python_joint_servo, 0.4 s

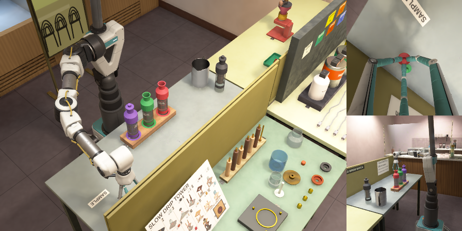R joints 102 48 -105 42 -80 85 69, 697 -476 70, 0 0 -100, -25 97 0, 12, tips 0 -13 198, 10 7 198, -11 5 198. Torso joints 265. Base. Camera 1442 -987 1546, -46 50 -73, 75 67 -1
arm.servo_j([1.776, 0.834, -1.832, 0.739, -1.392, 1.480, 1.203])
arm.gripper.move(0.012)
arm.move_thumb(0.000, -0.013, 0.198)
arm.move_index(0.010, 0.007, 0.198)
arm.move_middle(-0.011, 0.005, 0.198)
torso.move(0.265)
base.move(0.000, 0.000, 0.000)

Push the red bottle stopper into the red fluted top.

arm.servo_j([1.937, 0.948, -1.869, 1.194, -1.406, 1.539, 1.535])
arm.gripper.move(0.000)
arm.move_thumb(0.000, -0.002, 0.194)
arm.move_index(-0.004, -0.002, 0.193)
arm.move_middle(0.004, -0.003, 0.192)
